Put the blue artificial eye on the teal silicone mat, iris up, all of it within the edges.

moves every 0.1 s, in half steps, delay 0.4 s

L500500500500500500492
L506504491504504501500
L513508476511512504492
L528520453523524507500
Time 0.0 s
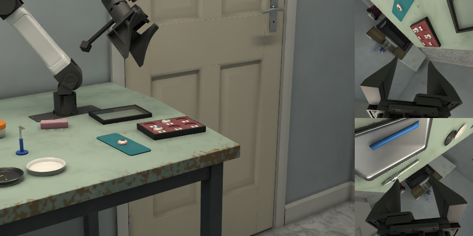C517 R329589496569571487562450561075 L472575627550562440547539579075

L543532427537534508492
L551546412545544507500
L549558408552550505492
L543568419551550500500
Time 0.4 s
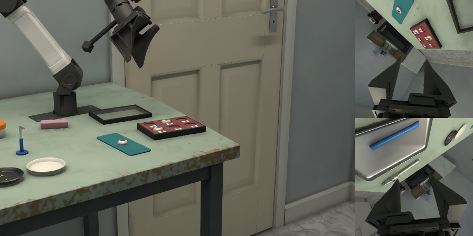C517 R329589496569571487562450561075 L473577624545566440551536578059

L535576430549550498500
L523576449542544496500
L513570466534536495500
L506554481521524496500
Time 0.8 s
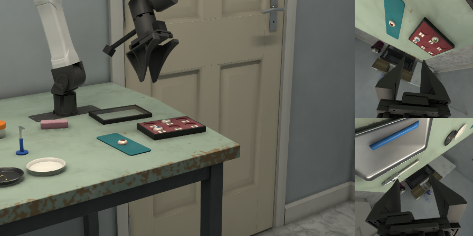C517 R329589496569571487562450561075 L483586608526585453572515568043

L504540491
L503526496
hold
hold
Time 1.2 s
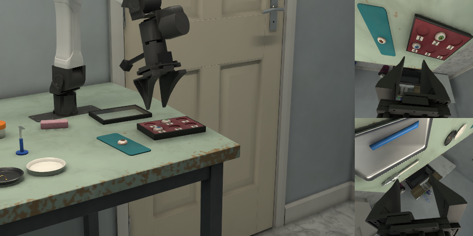C517 R329589496569571487562450561075 L487600599518594471588498547043

hold
L503516505502502500500
L507526507500504500495
L505532507500506500500
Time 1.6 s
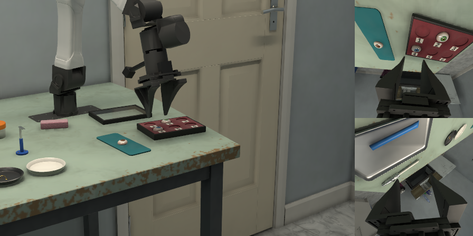C517 R329589496569571487562450561075 L487604598517594472589497545043

L503532505
L502532502
L502530502
L500526502
L500520500
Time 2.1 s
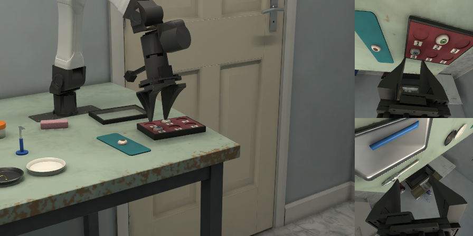C517 R329589496569571487562450561075 L488607599517594471590497543038

L500518502
hold
hold
L500518500500502500497
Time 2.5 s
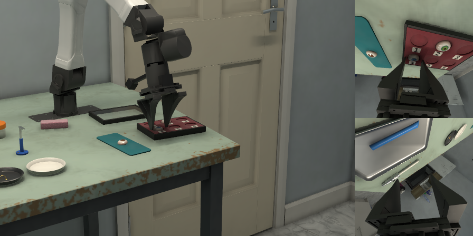C517 R329589496569571487562450561075 L488612599517594471590496542038

L500518500500502500496
hold
L503518505502498500497
hold
L502518502502500500497
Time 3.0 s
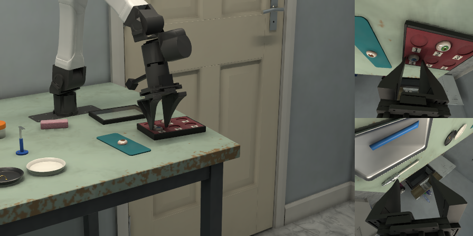C517 R329589496569571487562450561075 L488612598516594470591497542034

hold
L503518505502500498497
hold
L503518505502500500497
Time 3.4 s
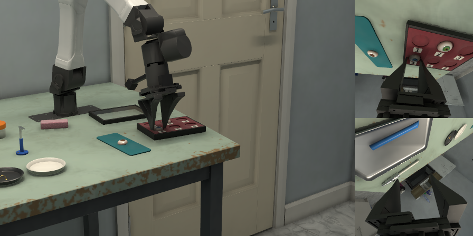C517 R329589496569571487562450561075 L488612598516594470591498542028

L503518505
hold
L503508505
L504492503
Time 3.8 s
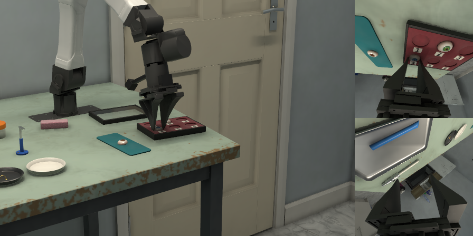C517 R329589496569571487562450561075 L488612598517594470591497542025

L498478500
L492468498
L471466492500504498500
L441466478500514498500
L419474469500520498500
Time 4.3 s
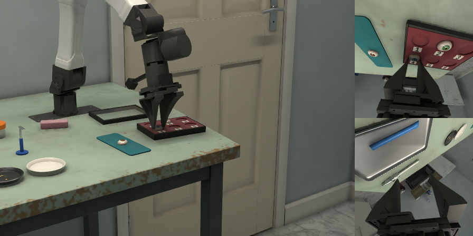C517 R329589496569571487562450561075 L488611598516594471591498542024

L406490471500522500500
L409508477502520500500
L422522482502516500500
L446528487502510498500
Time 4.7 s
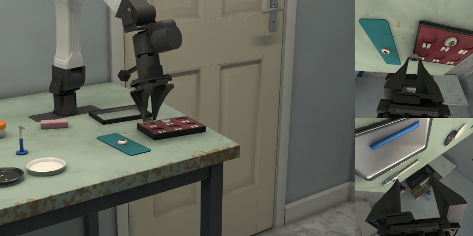C517 R329589496569571487562450561075 L480605595514594470593497536024

L469526492
L487518495
hold
L498504500
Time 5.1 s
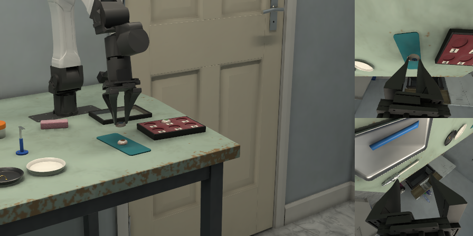C517 R329589496569571487562450561075 L464607590510595469597498524024

L500502502500500500500
hold
hold
L498512500
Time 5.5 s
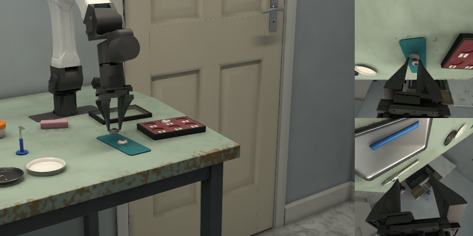C517 R329589496569571487562450561075 L461610589510595469597498523024

L498524498
L500526498
L500522498
L500516500
hold
L498508502
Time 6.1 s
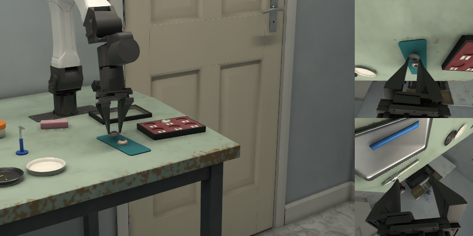C517 R329589496569571487562450561075 L461613589510595469597498523024

hold
hold
L500508502500500500516
hold
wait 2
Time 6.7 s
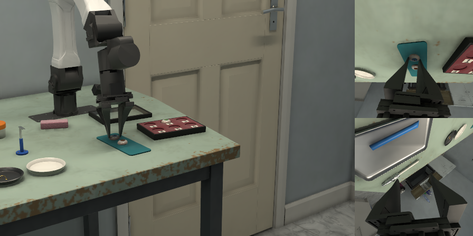C517 R329589496569571487562450561075 L461614589510595469597498523024

L500498500
L498488502
L497468505502502500511
L500442510
L499422516498500498513
